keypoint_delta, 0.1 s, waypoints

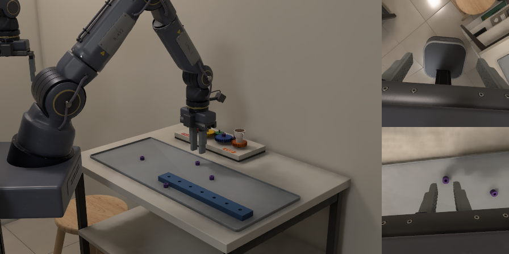R 17 557 1437, 0 100 0, 66 0 -75, 27. L -572 373 1602, 0 100 0, 100 0 3, 110. Base. Camera 615, 0 32 95, 100 1 0

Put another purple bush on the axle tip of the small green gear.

R499509497500501501500501501 L500500500499501500499501500 B501500500
